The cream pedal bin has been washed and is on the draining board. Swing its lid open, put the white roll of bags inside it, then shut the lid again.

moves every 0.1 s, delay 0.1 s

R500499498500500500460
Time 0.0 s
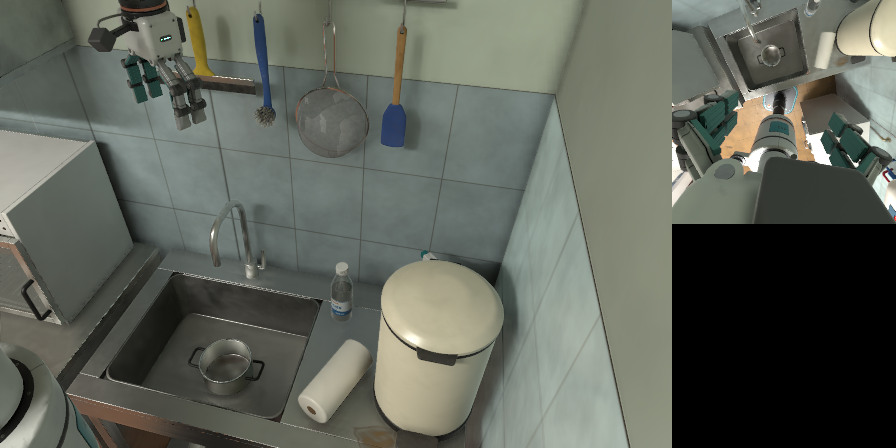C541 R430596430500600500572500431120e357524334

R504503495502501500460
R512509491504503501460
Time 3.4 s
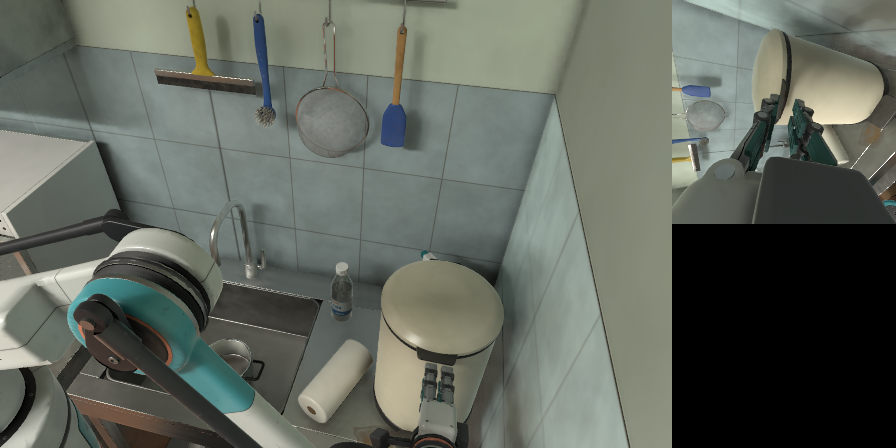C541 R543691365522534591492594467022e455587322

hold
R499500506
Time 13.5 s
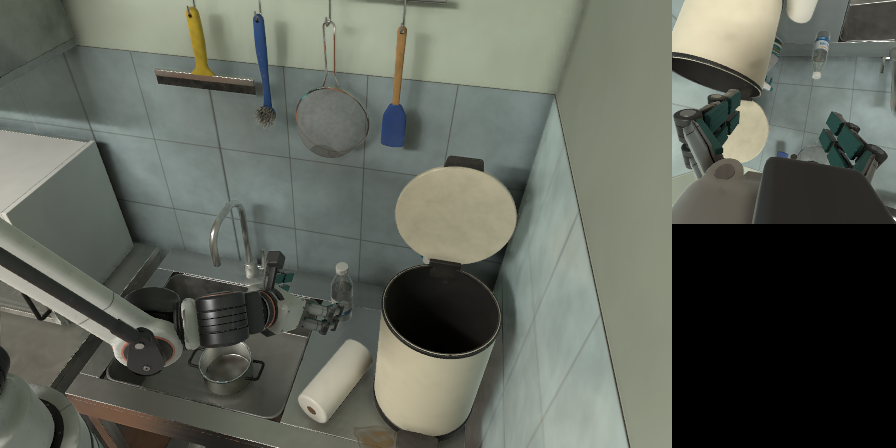C541 R488679402548557566419500559116e387558345

R499517499e499520500
R499519499e501521500
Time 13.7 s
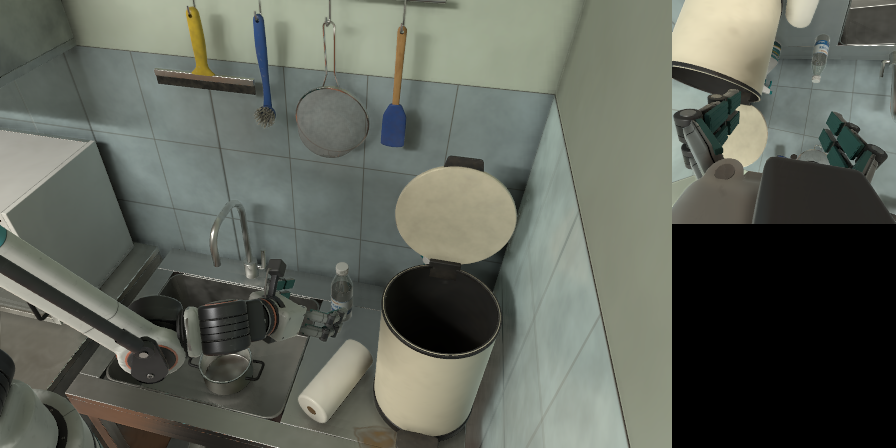C541 R488684402548557566419500559116e387562345

R499519500e501521500
R499520500e502521501
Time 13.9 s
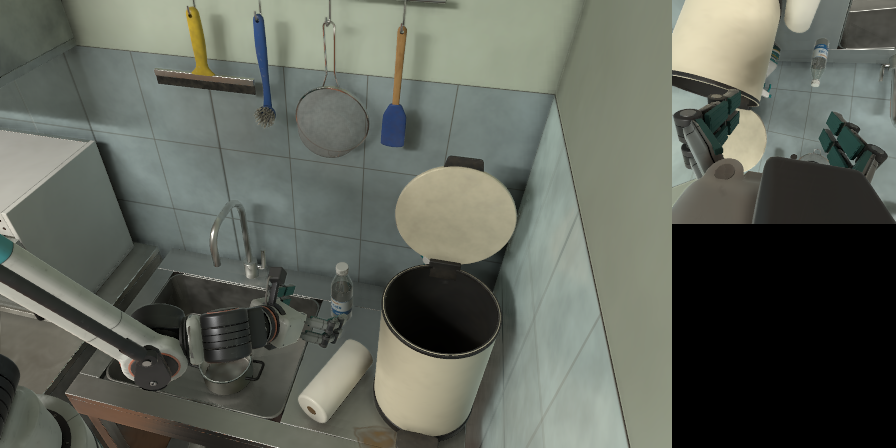C541 R488688402548557566419500559116e387567345

R499519499e502521500
R499520499e502521500
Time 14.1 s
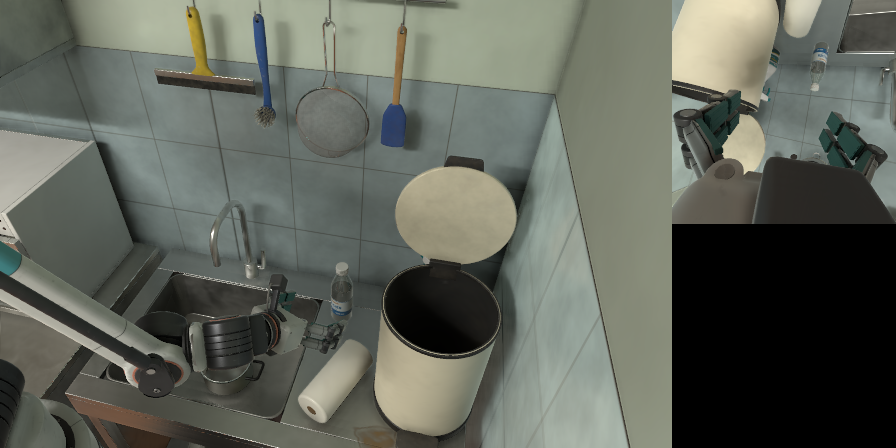C541 R488693402548557566419500559116e387572345

R498519499e502520501
R499518500e501520500
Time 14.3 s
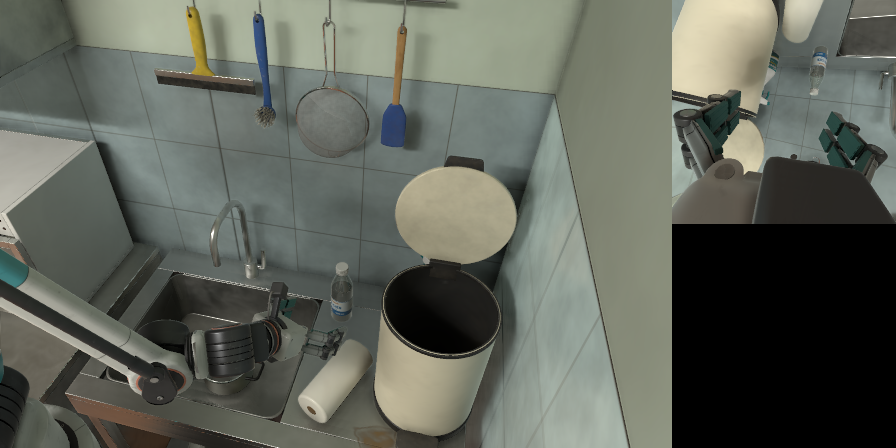C541 R488698402548557566419500559116e387576345

R499518500e500520500
R499518499e500520500
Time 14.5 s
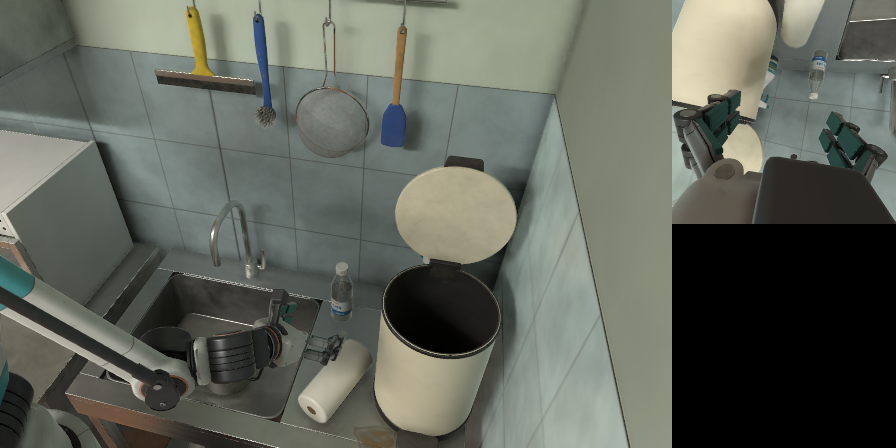C541 R488702402548557566419500559116e387581345

R499519499e501520500
R499518499e501520500
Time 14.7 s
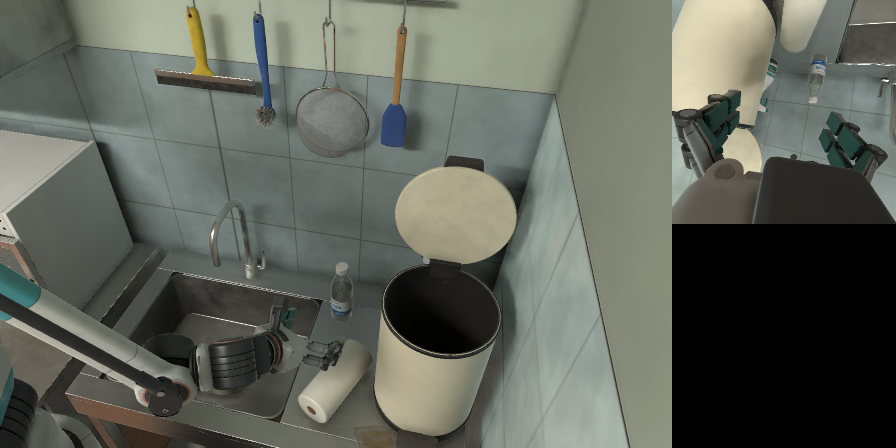C541 R488707402548557566419500559116e387585345

R499517500e499520500
R499518500e500521500
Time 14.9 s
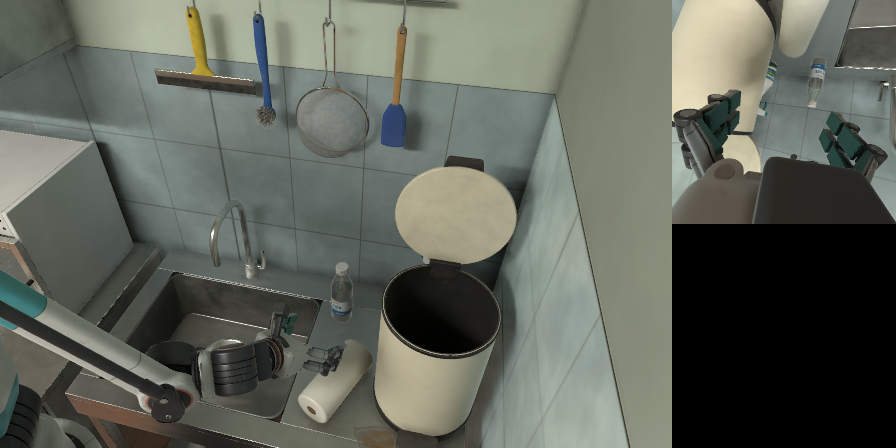C541 R488711402548557566419500559116e387590345

R499520499e501521500
R499520499e502520500
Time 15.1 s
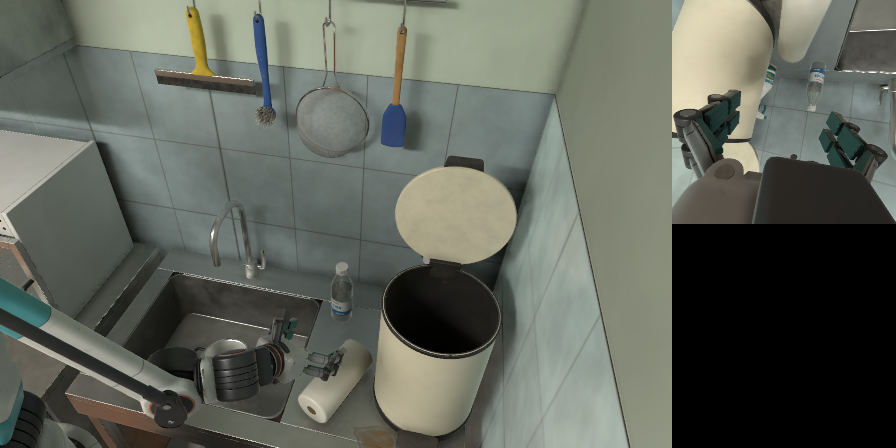C541 R488716402548557566419500559116e387594345

R499517499e500519500
R499518500e500520500
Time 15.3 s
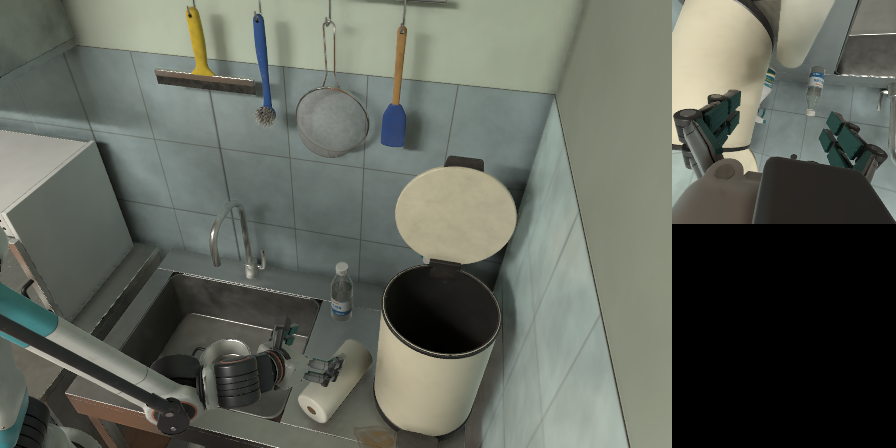C541 R488720402548557566419500559116e387599345

R498518500e501520500
R499519500e501520500
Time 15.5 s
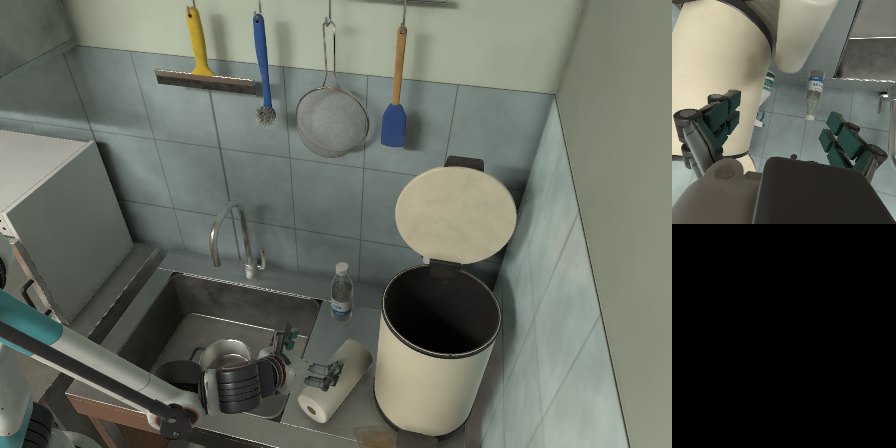C541 R488725402548557566419500559116e387603345

R499518499e501520500
R499518499e500520500
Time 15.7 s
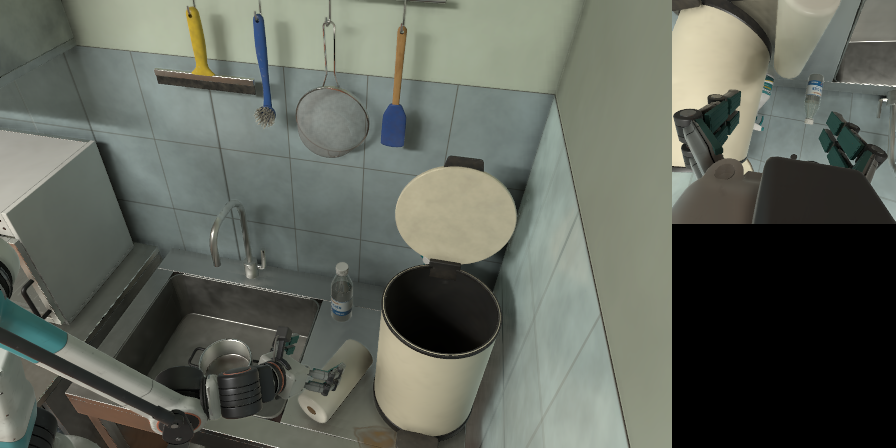C541 R488729402548557566419500559116e387608345

R499518499e500520500
R499518500e501520500
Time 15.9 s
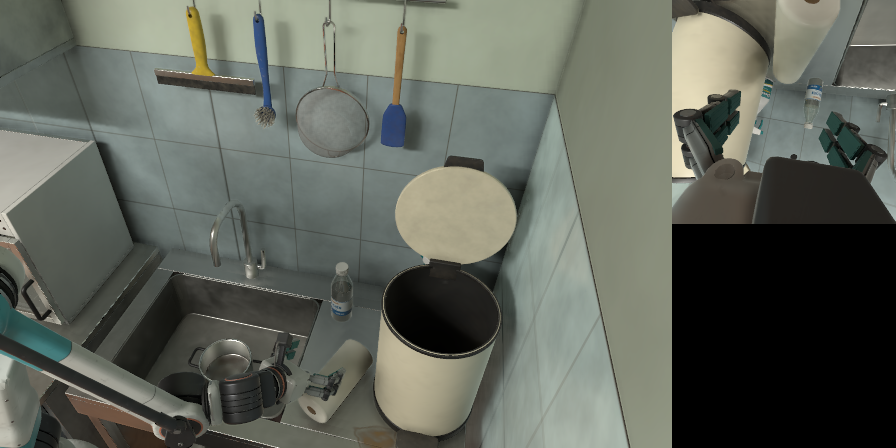C541 R488733402548557566419500559116e387612345

R499518500e501520500
R499517499e499520500
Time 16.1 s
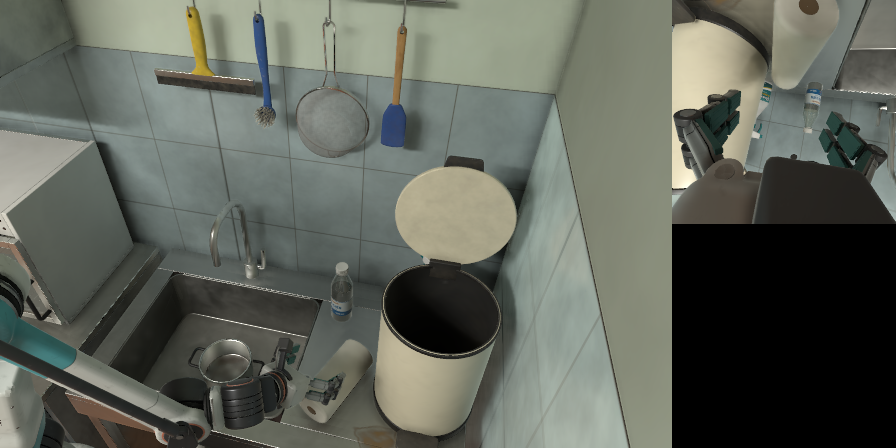C541 R488738402548557566419500559116e387616345

R499514499e496519499
R499511499e496516499
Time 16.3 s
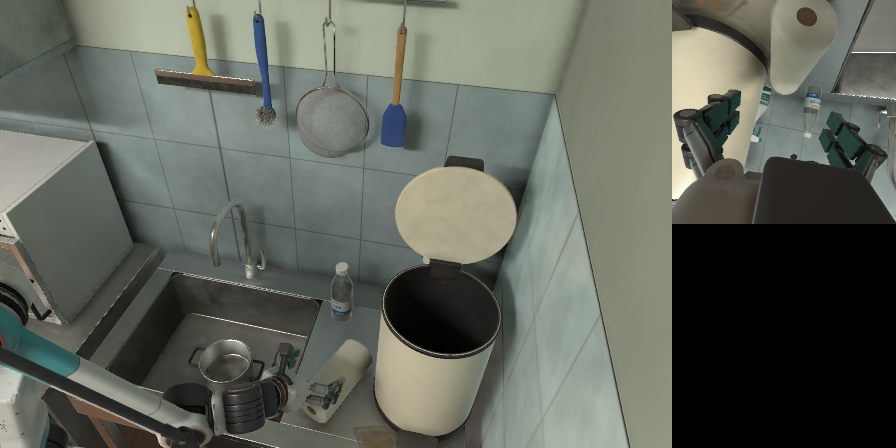C541 R488742402548557566419500559116e386621345

R499508500e499511500
R499505500e502507501
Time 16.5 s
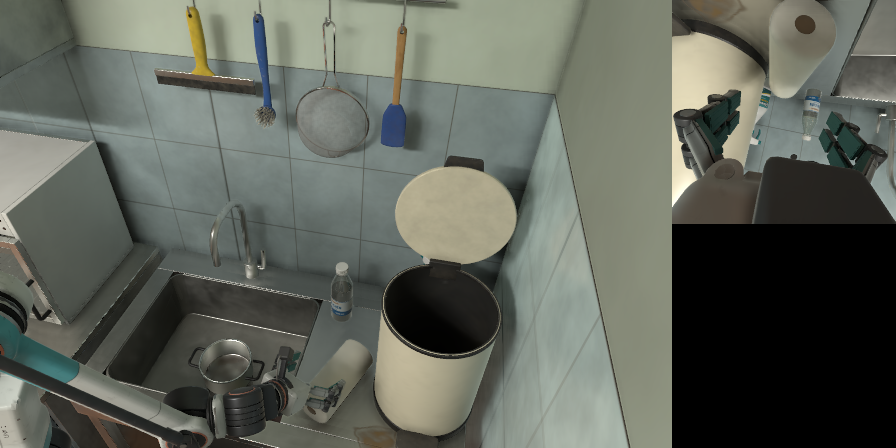C541 R488744402548557566419500559116e385625345

hold
R499500499
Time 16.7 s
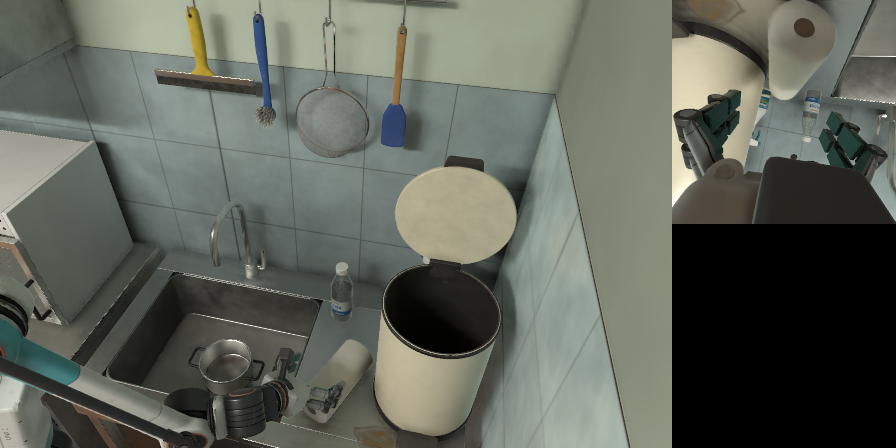C541 R488745402548557566419500559116e385626345

hold
hold
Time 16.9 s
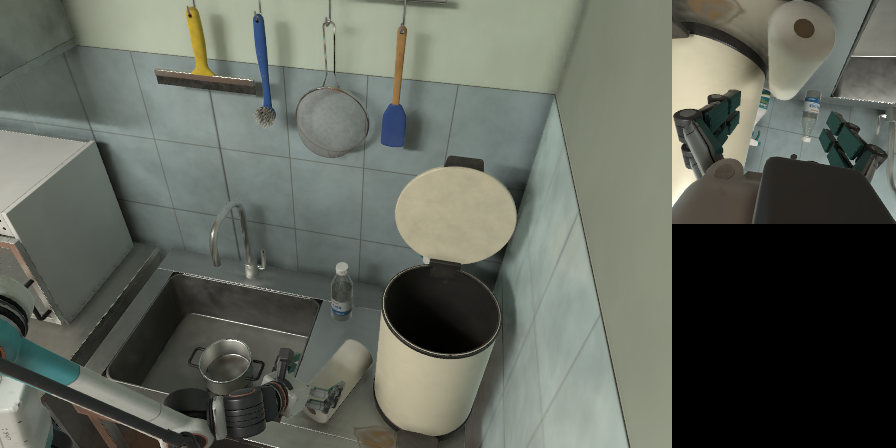C541 R488745402548557566419500559116e384626344

hold
R499503500e502504501
R499510500e502511501
